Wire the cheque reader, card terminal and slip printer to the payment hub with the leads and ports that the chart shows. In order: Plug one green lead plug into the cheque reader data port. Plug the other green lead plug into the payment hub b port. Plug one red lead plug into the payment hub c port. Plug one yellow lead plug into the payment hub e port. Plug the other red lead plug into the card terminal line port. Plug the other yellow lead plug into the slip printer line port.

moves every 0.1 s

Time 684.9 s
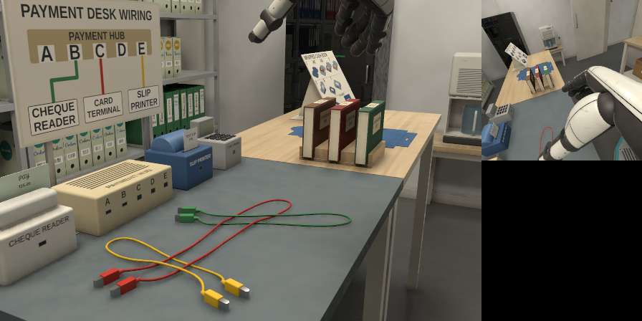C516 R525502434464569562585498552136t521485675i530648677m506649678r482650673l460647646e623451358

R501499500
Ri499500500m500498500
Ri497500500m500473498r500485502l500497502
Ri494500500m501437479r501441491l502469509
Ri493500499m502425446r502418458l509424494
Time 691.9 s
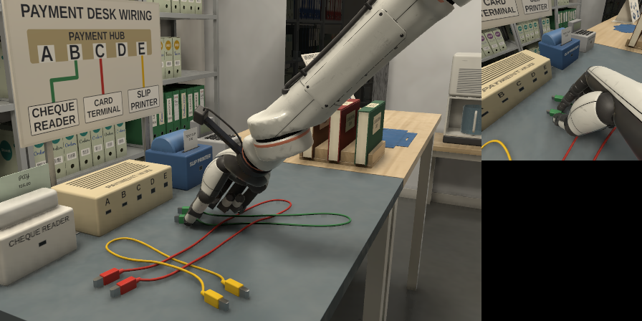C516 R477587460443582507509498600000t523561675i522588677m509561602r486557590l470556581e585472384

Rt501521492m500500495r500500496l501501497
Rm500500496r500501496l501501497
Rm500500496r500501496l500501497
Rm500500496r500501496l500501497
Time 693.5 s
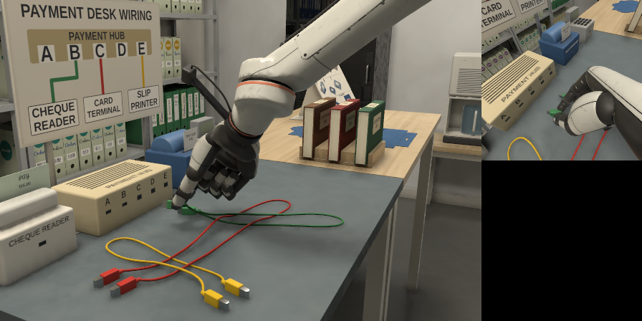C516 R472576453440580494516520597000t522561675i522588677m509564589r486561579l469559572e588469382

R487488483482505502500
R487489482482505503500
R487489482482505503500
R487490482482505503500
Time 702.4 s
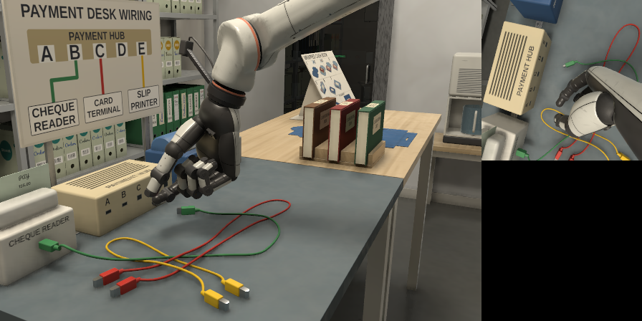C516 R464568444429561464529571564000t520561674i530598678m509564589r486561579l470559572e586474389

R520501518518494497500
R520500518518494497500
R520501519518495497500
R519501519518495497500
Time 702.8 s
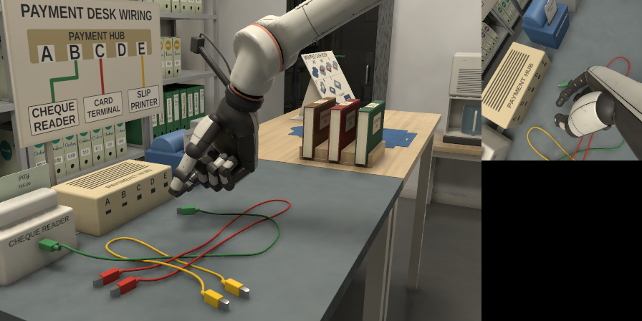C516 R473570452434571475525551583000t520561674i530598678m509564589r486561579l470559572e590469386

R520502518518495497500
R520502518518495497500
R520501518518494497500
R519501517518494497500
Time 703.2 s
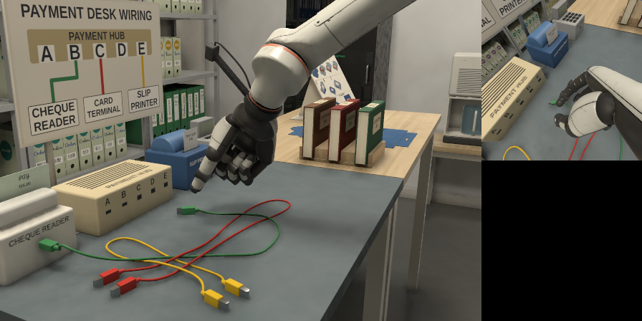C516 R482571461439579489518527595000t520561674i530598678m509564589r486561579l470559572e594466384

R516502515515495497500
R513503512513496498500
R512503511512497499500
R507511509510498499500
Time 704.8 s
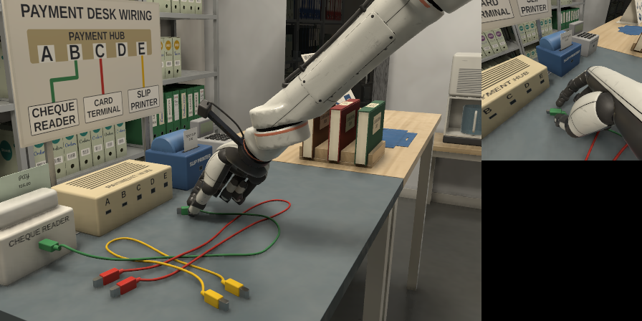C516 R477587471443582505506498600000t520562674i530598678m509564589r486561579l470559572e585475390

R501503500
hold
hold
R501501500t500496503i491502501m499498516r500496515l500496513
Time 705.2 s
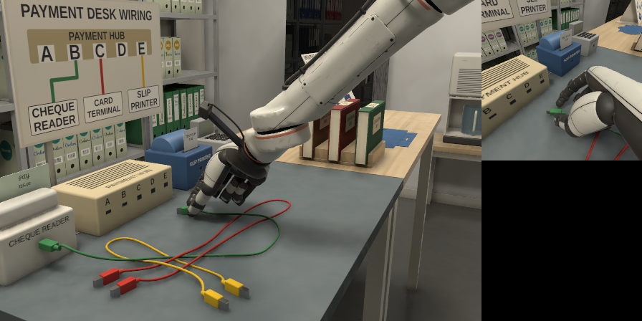C516 R477587471442582505507498600000t521562674i530599678m509564590r486561580l470559573e584475390

hold
Rt500497502i494499500
Ri499494499
hold
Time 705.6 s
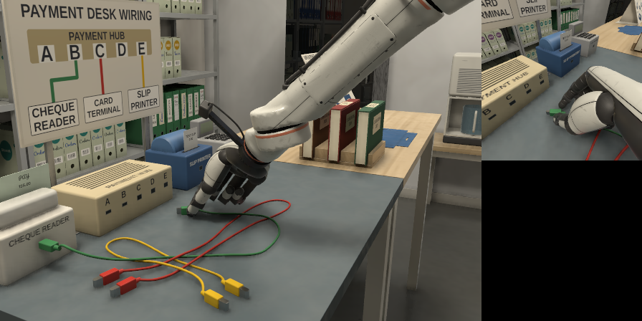C516 R477587471442582505507498600000t522561676i522597678m509562605r486557594l469555585e584475390

Ri499495500
Rt499498501i499496500
Ri500496500
Ri500495500
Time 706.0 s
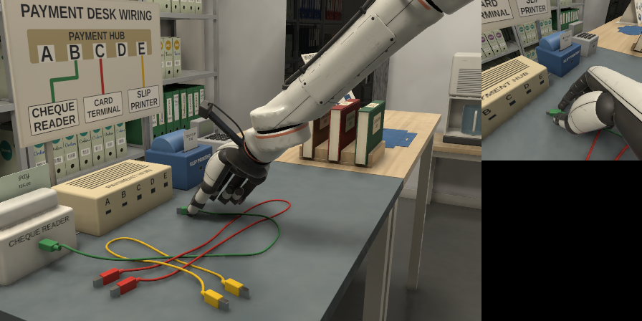C516 R477587471442582505507498600000t522561676i522594678m509562605r486557594l469555585e584475390

Ri500495500
Rt500503499i501494499r500500499l501500499
R501502498t501512495i502486496m500500496r500500496l501501496
Rt502521491i503478493
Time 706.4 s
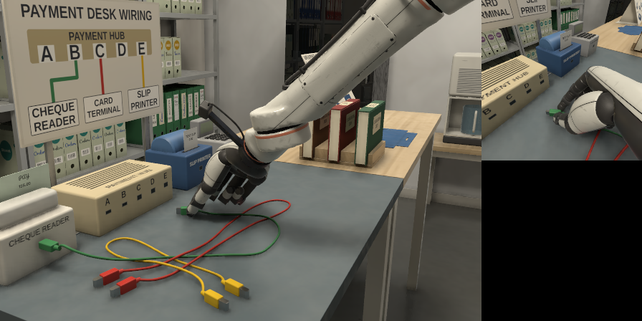C516 R477587471442582505507498600000t523562676i522591678m509562603r486557591l470556582e584475390

Rt501522490i503478492m500500495r500500496l501501496
Rt501521491i503478492m500500496r500500496l501501496
Rm500500496r500500496
Ri503478493m500500496r500501496l500501497
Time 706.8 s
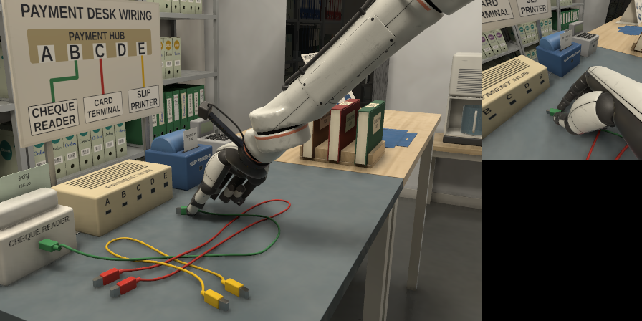C516 R477587471442582506507498600000t523563675i522590677m509562597r486557586l470557578e584475390

R501499499m500500496r500501496l500501497
R501491499m500500496r500501496l500501497
R502482498499500500500t501518493i503481494m500500496r500501496l500501497
R503479495495502500500t500515494i502484495m500500496l500501497
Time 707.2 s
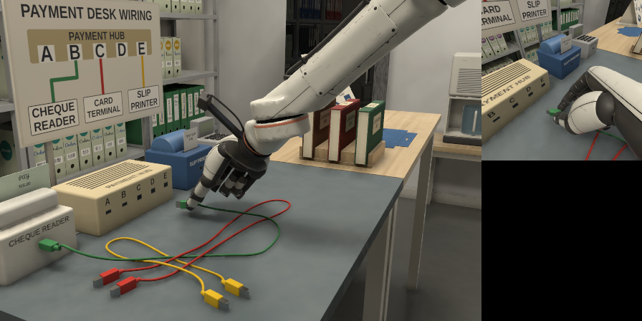C516 R477582470443582505507499600000t523563675i522590677m509562592r486559581l469559574e586474389

R504482490491504501500t500512495i502486496m500501496r499502498
R504486487489504502500t500515494i502484495
R504489485487504502500t501518493i503482494m500501499r499502499
R505491484486504501500t501521491i504478493
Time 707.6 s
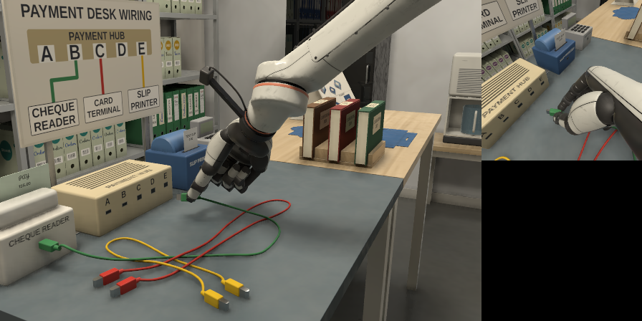C516 R478577464440580495514517598000t523563675i522590677m509564589r485560580l469559572e590470386

R505491483485505502500
R505491481483505502500
R506490480482505502500
R506489480482505502500
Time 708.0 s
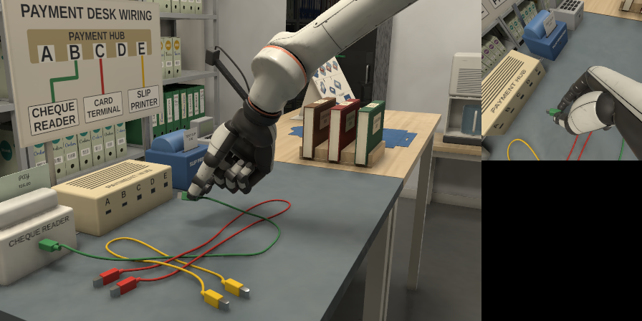C516 R480573455436575482521540589000t523563675i522590677m509564589r485561580l469559572e593467385

R506490479482505502500
R505490479482505502500
R505490479482505502500
R505489480482505502500
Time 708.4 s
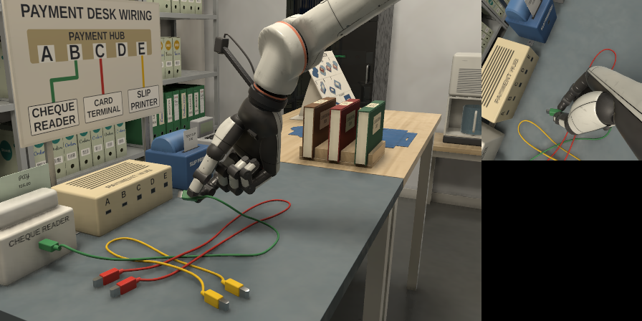C516 R481569446432566469527562574000t523563675i522590677m509564589r485561580l469559572e596465384

R506490480482505503500
R506491479482506503500
R506491479482506502500
R506490479482505502500
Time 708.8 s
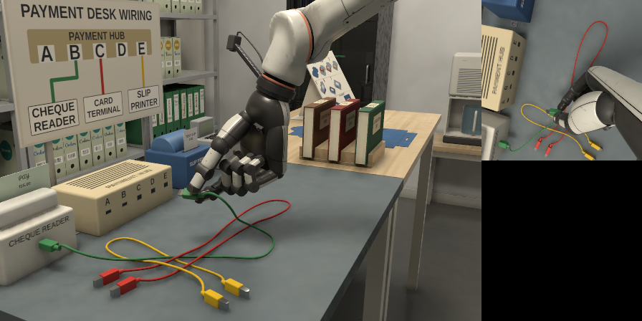C516 R483564436426554460530580553000t523563675i522590677m509564589r485561580l469559572e599463384

R507491479482505503500
R507491479482505503500
R506491479482505502500
R506491478482505502500
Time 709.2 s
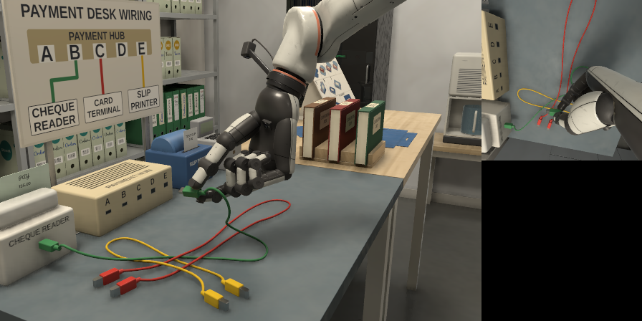C516 R485560427420540455530591528000t523563675i522590677m509564589r485561580l469559572e602462383

R506492478482506503500
R506492479483505503500
R506492481485504502500
R505494486488503501500
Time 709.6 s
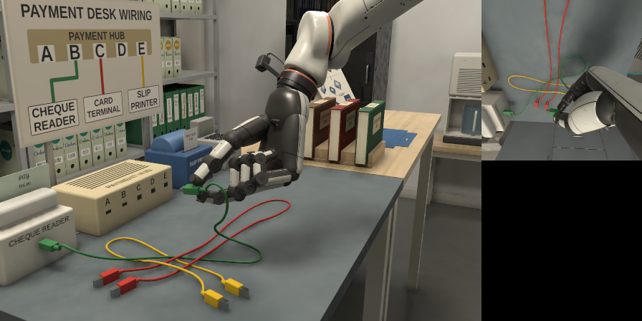C516 R486556418415527454529596504000t523563675i522590677m509564589r485561580l469559572e604461383

R503497493
R502499498t501519492i503480493
Rt500517494i502482495r500501499
Rt500509497i501489497m500501499
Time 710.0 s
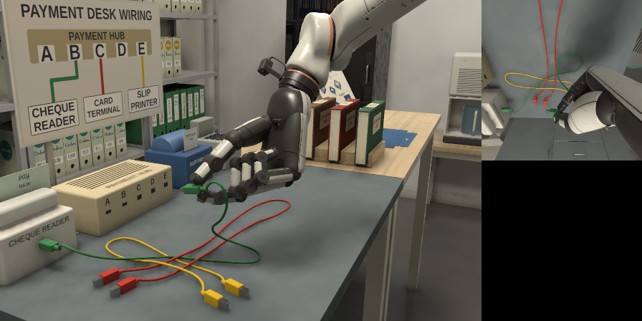C516 R486555417415525453528596500000t523563675i522590678m509564589r486561579l469559572e605461383

Rt500507498i501491498
hold
Rt500508497m500500501 B506498500
B519494500
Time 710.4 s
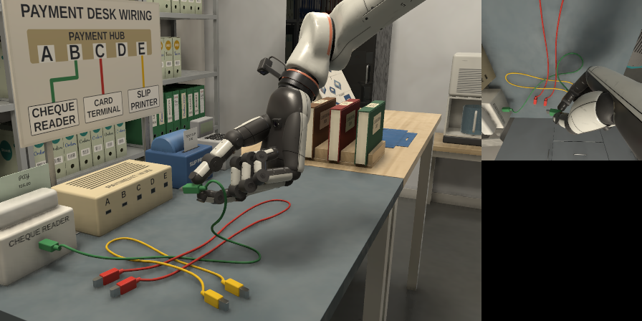C516 R486555418415525453528596500000t522562676i522591678m509564588r486561579l469559572e604461384

Rt500510496 B533490500
R500501502499500500500t500509497 B545486500
Rt500508497 B552483500
B553483500
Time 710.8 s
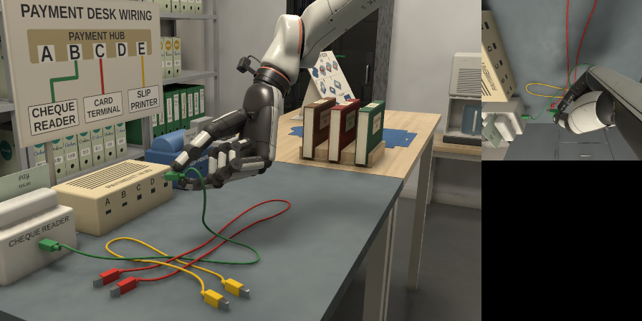C516 R475556437415525453528596500000t522562676i522591678m509564589r486561579l469559572e595461400

B550484500
B541487500
B530490500
Rt500509497 B515495500
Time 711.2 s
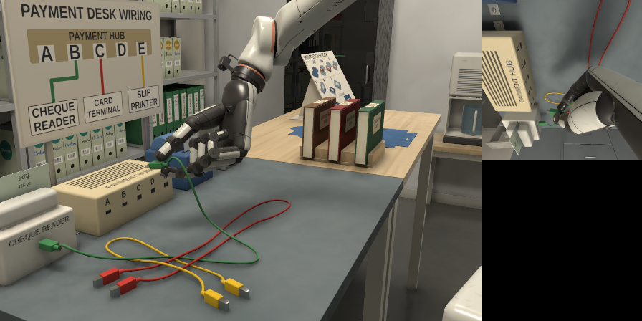C516 R467556451415525453528596500000t522562676i522591678m509564589r486561579l469559572e585461416

hold
hold
R500499500t499508497
hold
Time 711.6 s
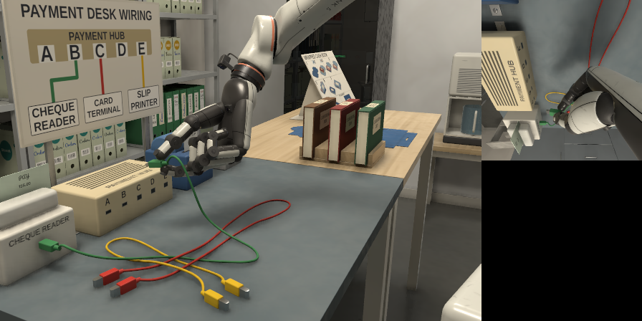C516 R467555451415525453528596500000t522562676i522591678m509564589r486561579l469559572e585461417

hold
hold
R498508501498500499500
R495520503496501499500
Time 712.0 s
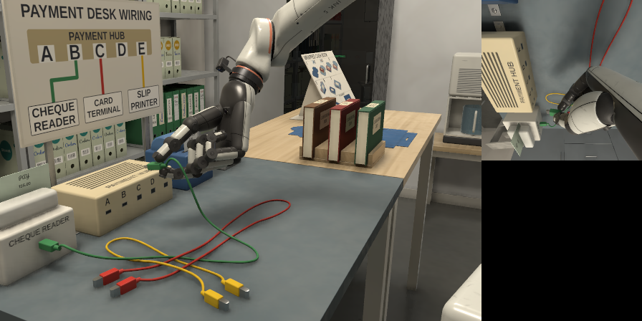C516 R466558452415525453529596498000t522562676i522591678m509564589r486561579l469559572e584461418

R490534506494501498500t500510497i501490497
R486539509493501498500t501512496i502487497
R485537509495500499500t501515495i503485496
R486528508498500500500t501517493i503482494
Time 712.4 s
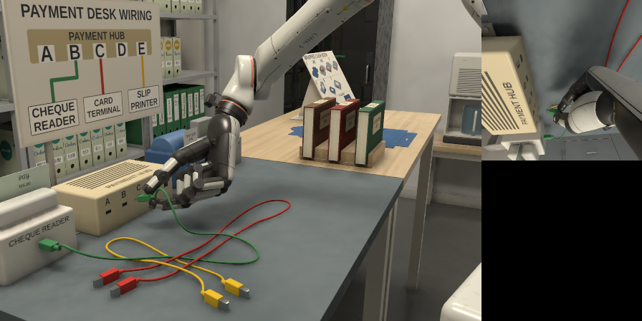C516 R459574455416523451532594490000t522563676i522591678m509564589r486561579l469559572e573471428

R493513504t501518492i503479493
Rt501521491i503477492
R501499500
Rt500514495i502484496
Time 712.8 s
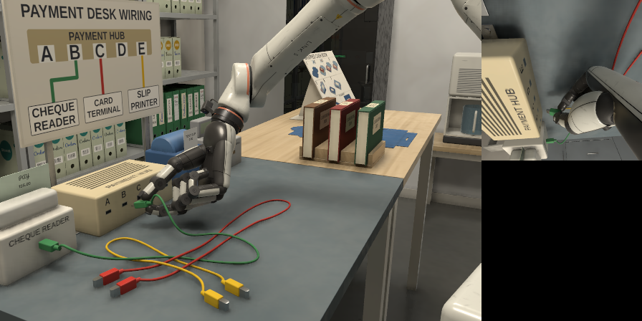C516 R458576456416523451531594490000t522563675i522590677m509564589r486561579l469559572e571474430

Rt500507498i502491498m500500499
R499500502501501502500
R496501504501501503500t500508497m500499500
R495502504501501504500m500500501
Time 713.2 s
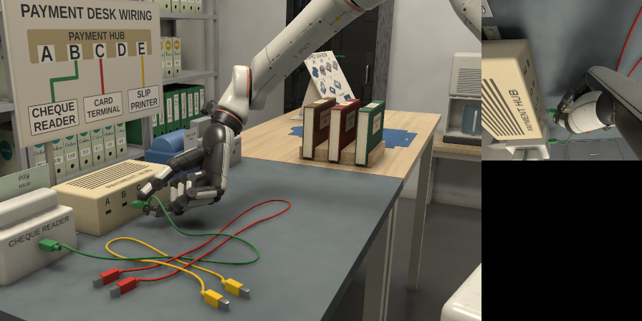C516 R456577457415521452529595491000t522562676i522591678m509564588r486561579l469559572e570474430

R495502504501500504500
R498501502t500510496i501490497
R500499501500501501500t500508497i501491498
hold
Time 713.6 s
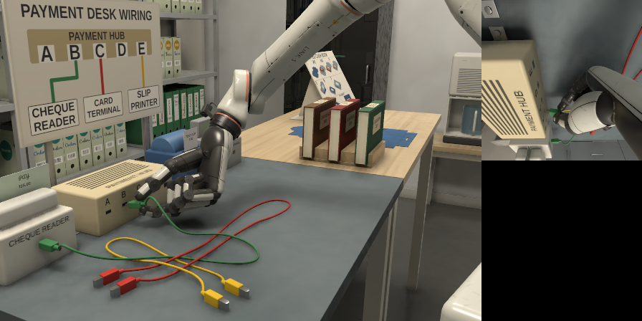C516 R455577458414519453526596491000t522562676i522591678m509564589r486561579l469559572e570475431

hold
hold
hold
R500500500498499500500
R498500501497498499500
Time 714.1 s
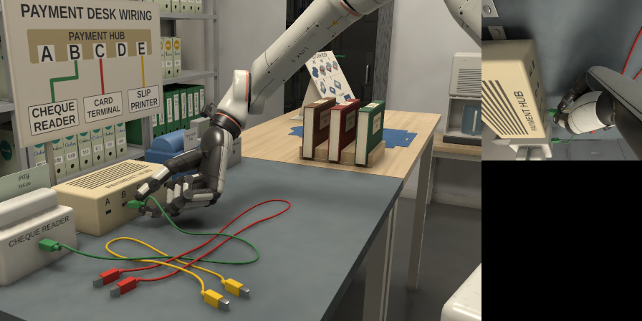C516 R455577458414518452526596489000t522562676i522591678m509564589r486561579l469559572e569476431

R496500502t500510497i501489497
R494499503499499500500t500508497i501491497
R496499502t500511496i501488497
Rt501510496i502490497
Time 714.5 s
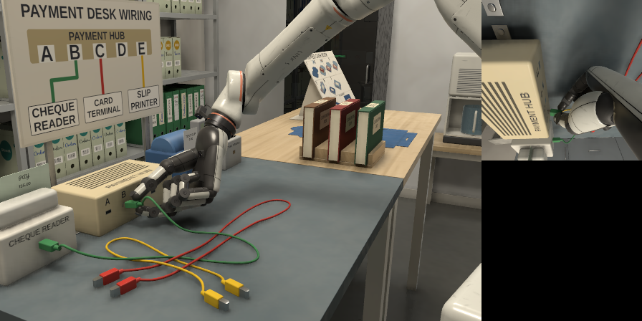C516 R453577459415518450527596488000t521563675i521591678m509564589r486561579l469559572e567478433

Rt502512496i502487497
Rt503514495i503484495
Rt503519492i503479493
R499500500t505526488i505471490
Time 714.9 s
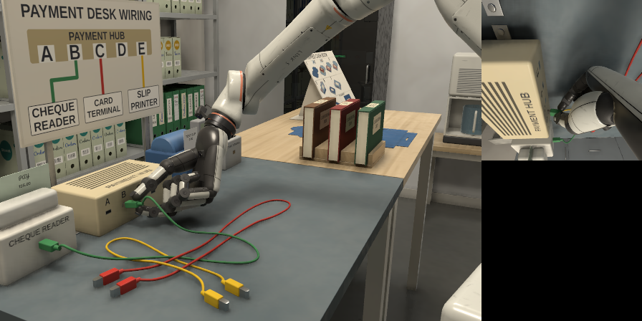C516 R453577459415518450527596488000t521563675i522590677m509564589r486561579l469559572e567478433

R497502501499500501500t505529487i505470489
R496502501
R495501501499501500500
R494499501500501499500i505469489
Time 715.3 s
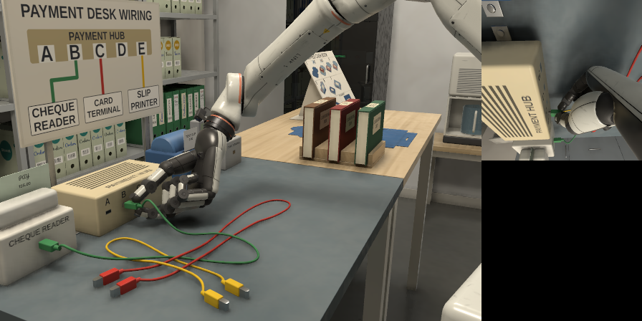C516 R452578460415517450527595487000t519564675i521591677m509564589r486561579l469559572e567480434

R493498501501500499500
R492498501502500499500
R491498501501500499500t509527488
Rt508527488
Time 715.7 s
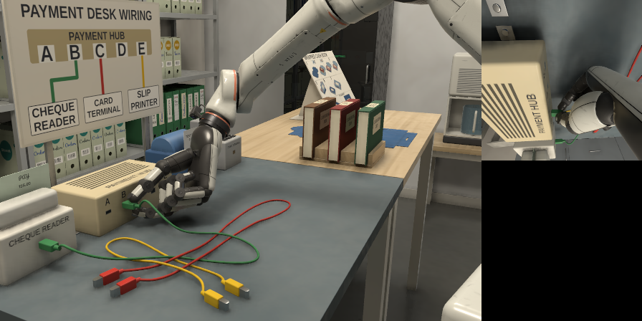C516 R451578460416520450530595488000t518565674i521591678m509564589r486561579l469559572e566480434

R495499500501500500500
R496498499
hold
hold
R498499498
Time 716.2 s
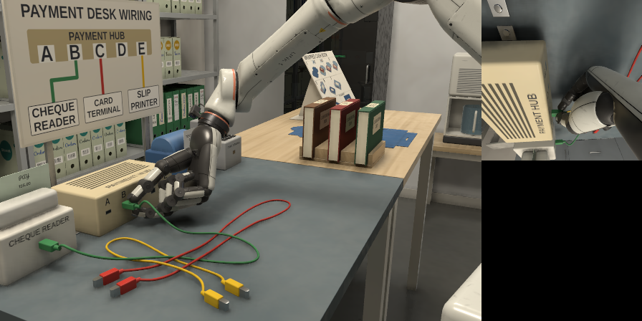C516 R451578460416521450530595489000t517566674i521592678m509564589r486561579l469559572e565480434

R500499497
R501499497
R502500497
hold
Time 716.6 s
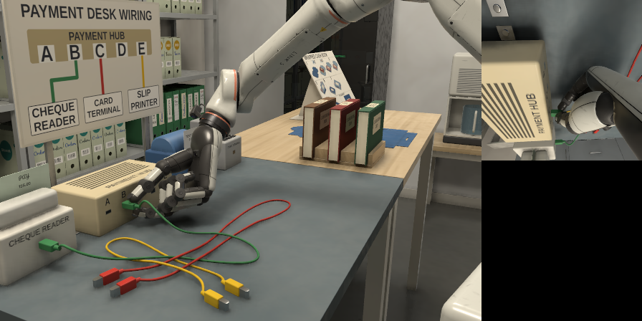C516 R451578460415521451529595489000t519565675i521591678m509564589r486561579l469559572e566480433

hold
Rt501498500i501497499l502500500
Rt500494501i499507500
Ri499506499
Ri499507499
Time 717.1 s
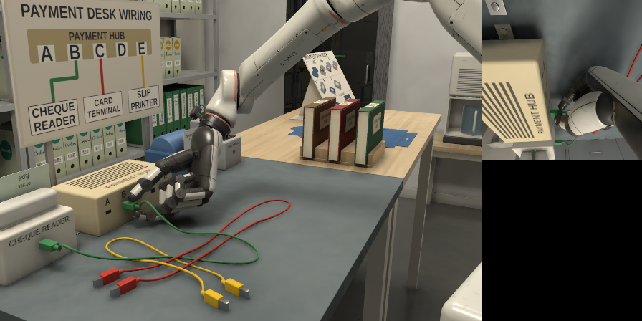C516 R451579459416521450530595489000t519560676i521596677m509564589r486561579l470559572e566480433

Ri501503500
Ri504501501
hold
Ri504499501
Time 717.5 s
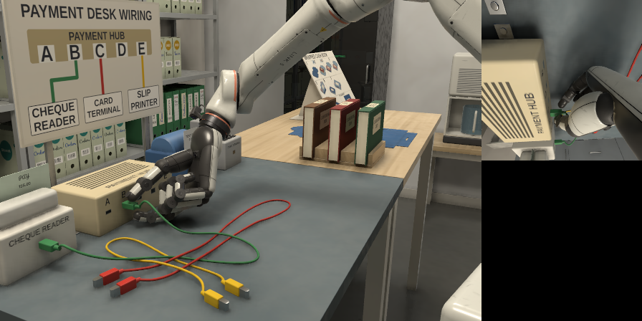C516 R451579459416521450530595489001t519559676i524599678m509564589r486561579l470559572e566480433

Ri503500500
hold
Ri502500500
Ri503501500
R503499500i504502501
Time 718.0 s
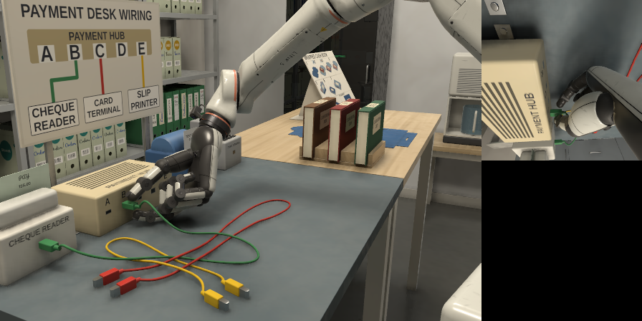C516 R451578459416521451530595489001t519559676i528598678m509564589r486561579l470559572e566480433

R511498502
R519495505i501503501
R520487504i497502500
R516478501i498500499
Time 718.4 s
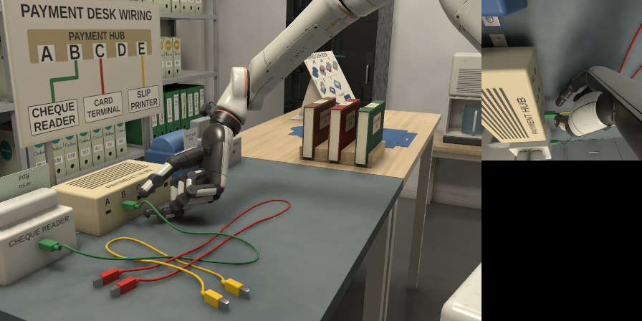C516 R457576461415520451529595489002t519559676i530601679m509564589r486561579l470559572e570476433

R513471496503497501500i499498499
R511468492507495503500
R506479489511492504500i501499500
R502493487514490505500
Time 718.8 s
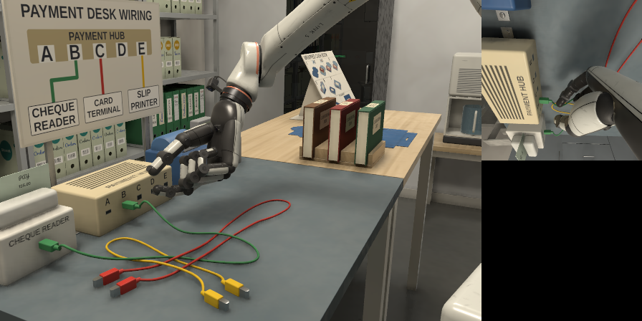C516 R462565458418523448526596500001t519559676i529599678m509564589r486561579l470559572e576469427

R501501487515489506500
R501500486515489506500
R502500486515490505500
R502500486515490505500
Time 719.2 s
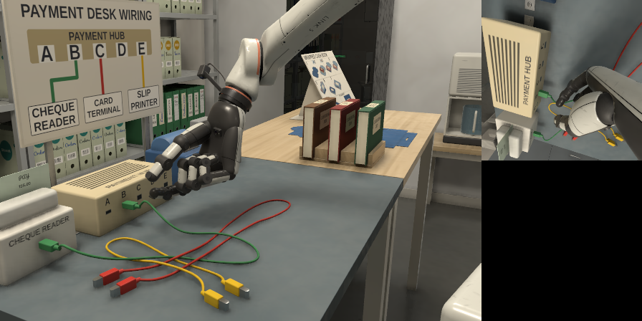C516 R462566452425529440516595526001t519559676i530599678m509564589r486561579l470559572e578465422

R501500486515490505500
R501500487515490506500
R502501486515490506500
R502501486515490505500
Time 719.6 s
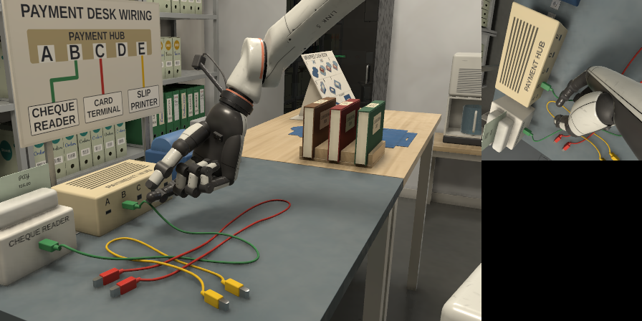C516 R463567446432536436502588548001t519559676i530599678m509564589r486561579l470559572e581462416

R502500486515490505500
R502500486515490506500
R502500485515490506500
R502500485515490505500
